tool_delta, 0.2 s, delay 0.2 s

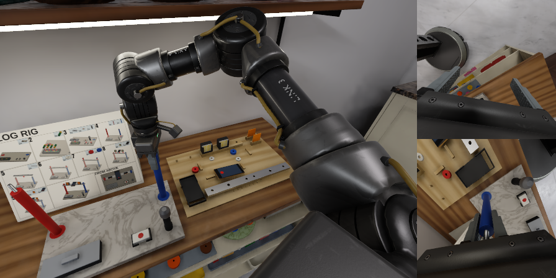R -168 428 423, 0 100 0, 4 0 -100, 23. L -511 390 -103, 0 100 0, -91 0 42, 110. Base. Head -38 38. Camera 625, 0 62 78, 100 0 0

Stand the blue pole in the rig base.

R500500500500499558515 L500501500 B500500500
